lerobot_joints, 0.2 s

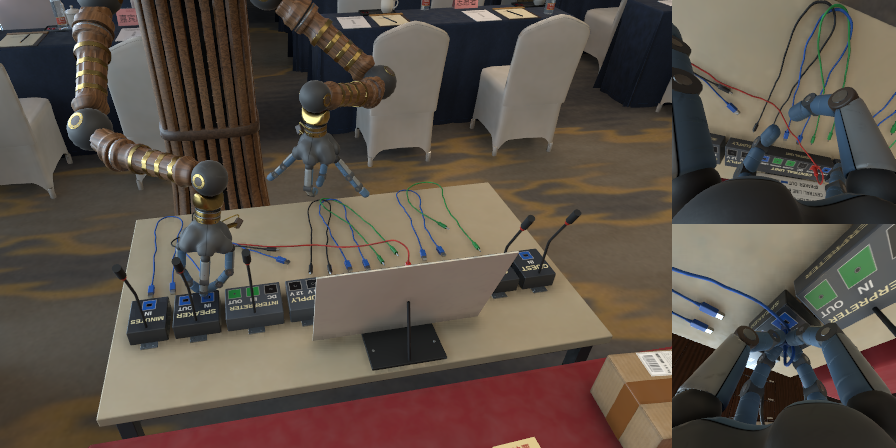R joints 9 55 -70 68 33 -93 50, 801 -7 83, 22 -19 -96, 98 4 22, 6, tips 0 -10 177, 14 3 173, 0 15 178, -14 -1 177. L joints 74 53 -93 123 57 -107 17, 532 320 160, 0 0 -100, -88 47 0, 24, tips 0 22 163, 144 0 160, 0 -22 163, -144 0 160. Torso joints 386. Base. Camera 1769 146 965, -79 15 -60, 18 98 0
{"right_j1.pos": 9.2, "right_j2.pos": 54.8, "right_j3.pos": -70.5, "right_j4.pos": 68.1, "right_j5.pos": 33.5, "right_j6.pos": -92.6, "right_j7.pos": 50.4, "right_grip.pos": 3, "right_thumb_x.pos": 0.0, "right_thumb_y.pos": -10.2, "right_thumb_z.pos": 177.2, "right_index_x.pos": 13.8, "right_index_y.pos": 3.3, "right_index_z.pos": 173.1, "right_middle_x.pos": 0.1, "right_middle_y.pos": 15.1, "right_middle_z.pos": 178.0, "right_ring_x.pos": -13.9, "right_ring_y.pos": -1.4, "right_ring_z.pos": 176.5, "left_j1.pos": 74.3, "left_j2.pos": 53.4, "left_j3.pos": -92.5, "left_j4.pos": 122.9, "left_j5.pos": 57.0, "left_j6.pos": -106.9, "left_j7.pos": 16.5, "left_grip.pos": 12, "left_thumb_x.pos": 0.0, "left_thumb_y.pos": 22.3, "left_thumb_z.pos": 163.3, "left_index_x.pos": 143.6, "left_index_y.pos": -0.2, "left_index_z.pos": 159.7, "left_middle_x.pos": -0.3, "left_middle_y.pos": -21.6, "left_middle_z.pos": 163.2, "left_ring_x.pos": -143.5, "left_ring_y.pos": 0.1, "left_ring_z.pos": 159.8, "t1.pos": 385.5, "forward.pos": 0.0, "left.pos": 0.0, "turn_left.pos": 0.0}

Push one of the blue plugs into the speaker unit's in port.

{"right_j1.pos": 9.9, "right_j2.pos": 54.5, "right_j3.pos": -70.5, "right_j4.pos": 67.8, "right_j5.pos": 33.3, "right_j6.pos": -91.9, "right_j7.pos": 49.7, "right_grip.pos": 0, "right_thumb_x.pos": 0.0, "right_thumb_y.pos": 16.3, "right_thumb_z.pos": 157.8, "right_index_x.pos": -14.0, "right_index_y.pos": 0.3, "right_index_z.pos": 152.1, "right_middle_x.pos": 0.0, "right_middle_y.pos": -25.5, "right_middle_z.pos": 146.3, "right_ring_x.pos": 23.1, "right_ring_y.pos": -0.2, "right_ring_z.pos": 147.7, "left_j1.pos": 74.2, "left_j2.pos": 53.4, "left_j3.pos": -92.5, "left_j4.pos": 122.9, "left_j5.pos": 57.0, "left_j6.pos": -106.9, "left_j7.pos": 16.6, "left_grip.pos": 12, "left_thumb_x.pos": 0.0, "left_thumb_y.pos": 22.8, "left_thumb_z.pos": 163.2, "left_index_x.pos": 146.7, "left_index_y.pos": -0.2, "left_index_z.pos": 156.8, "left_middle_x.pos": -0.3, "left_middle_y.pos": -21.5, "left_middle_z.pos": 163.2, "left_ring_x.pos": -146.9, "left_ring_y.pos": 0.1, "left_ring_z.pos": 156.6, "t1.pos": 385.3, "forward.pos": 0.0, "left.pos": 0.0, "turn_left.pos": 0.0}
